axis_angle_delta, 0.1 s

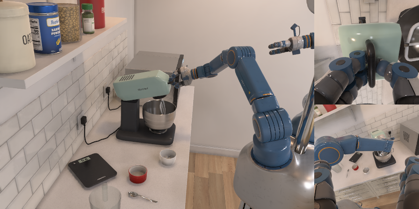R 277 -153 1532, 70 66 -28, 55 -75 -37, 115, tips 0 -72 116, 15 70 117, -15 70 117. L 698 103 1281, 70 62 -35, -25 -25 -94, 0, tips 0 18 113, 15 -3 115, -15 -1 114. Camera -431 1077 1835, 71 -55 -43, -60 -80 5

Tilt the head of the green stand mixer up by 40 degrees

right position: -0.2 -0.1 0.0; rotation: 0.29 -0.95 -0.11 0.1
left position: -0.2 -0.2 0.3; rotation: 0.29 -0.77 -0.57 0.3; thumb: 0.0 -1.0 -0.6; index: 0.0 0.7 -0.5; middle: 0.0 0.4 -0.3
